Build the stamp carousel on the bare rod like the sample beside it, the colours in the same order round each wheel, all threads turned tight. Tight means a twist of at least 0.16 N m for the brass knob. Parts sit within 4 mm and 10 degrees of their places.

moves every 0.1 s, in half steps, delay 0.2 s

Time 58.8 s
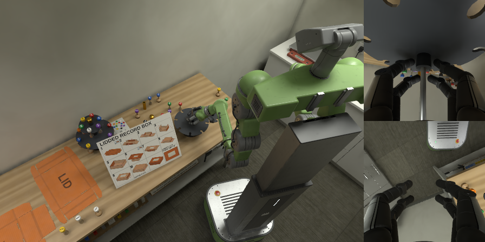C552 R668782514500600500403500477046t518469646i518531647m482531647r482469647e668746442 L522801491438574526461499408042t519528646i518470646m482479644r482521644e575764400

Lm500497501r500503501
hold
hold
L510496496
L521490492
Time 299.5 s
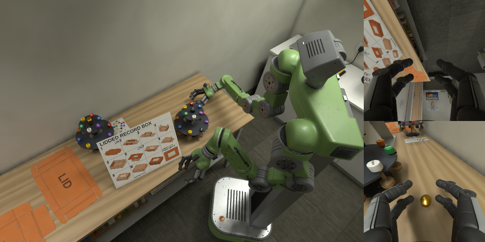C552 R531813541418549470466500594047t518469647i518531647m482531646r482469646e609762490 L512752373449583478540500408046t519531647i518469646m482469647r482531646e596755369

R470456471512436485500
R470454471513436487500
R472454470512438490500
R474456469512440490500
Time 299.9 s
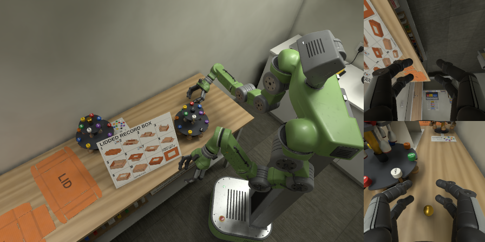C552 R526803535445560442427499568047t518469647i518531647m482531646r482469646e595749506 L512752373449583478540500408046t519531647i518469646m482469647r482531646e596755369

R479464473512452493500
R485474483510466496500
R494488490503482498500
R499492494502492499500
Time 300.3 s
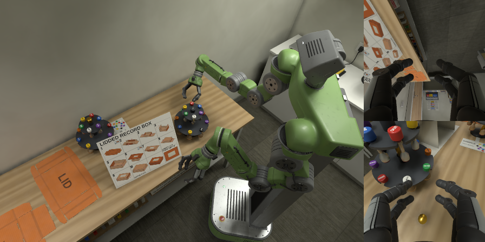C552 R522796530472567432408500538047t518469647i518531647m482531646r482469646e585740511 L512752373449583478540500408046t519531647i518469646m482469647r482531646e596755369

hold
hold
hold
B499498495
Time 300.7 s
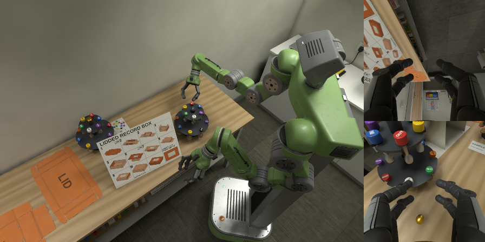C552 R521795528478569431405500530047t518469647i518531647m482531646r482469646e582737512 L512752373448583478540500408046t519531647i518469646m482469647r482531646e596755369

B498495481
B495490463
B493486448
B491483438
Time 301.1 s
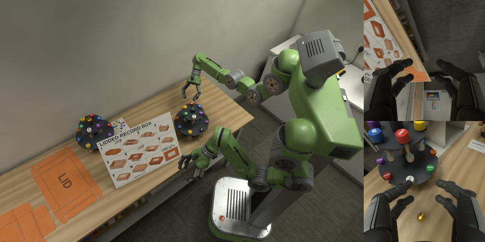C552 R525794533476569432406500533047t518469647i518531647m482531646r482469646e588737516 L511752377448583480536500407046t519531647i518469646m482469647r482531646e595755373

B490482433
B490483435
B492485444
B494489457
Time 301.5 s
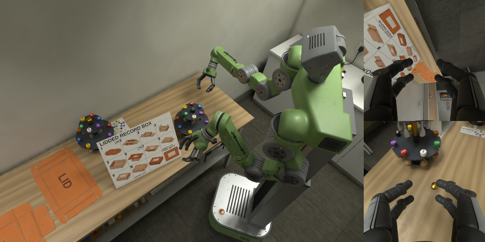C552 R551795554465569436412500548047t518469647i518531647m482531646r482469646e607737526 L512752403445583488521500402046t519531647i518469646m482469647r482531646e594755383

B497493474
hold
hold
hold
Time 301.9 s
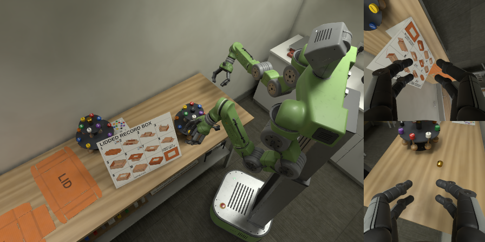C552 R575795568457569441419500559047t518469647i518531647m482531646r482469646e626737532 L516752423444583496508500400046t519531647i518469646m482469647r482531646e594755393

hold
hold
R491502494505494497500t500499500i500501500r500499500
R472510482514488491500
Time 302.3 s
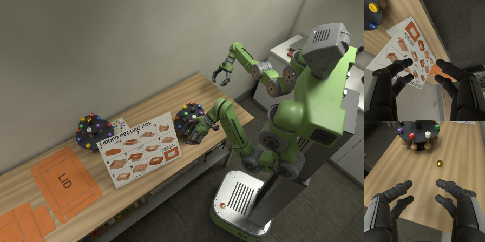C552 R573795567457569441419500559047t518469647i518531647m482531646r482469646e626737533 L515752423444583496508500400046t519531647i518469646m482469647r482531646e594755392

R443518470524478485500
R421526457533470481500
R408532451542464481500
R406536448547462480500 L500500496
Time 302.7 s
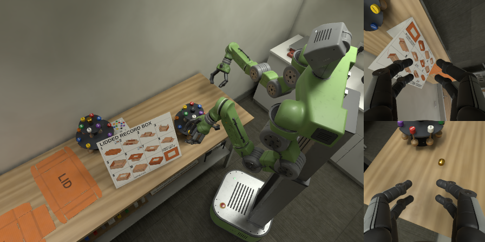C552 R568797565467576444414500552048t518468647i518532647m482531646r482468646e621738530 L516752423444583496508500400046t519531647i518469646m482469647r482531646e594755393

R406534448547462485500
R408534447547462489500
R411534449548464494500
R419532454546468497500
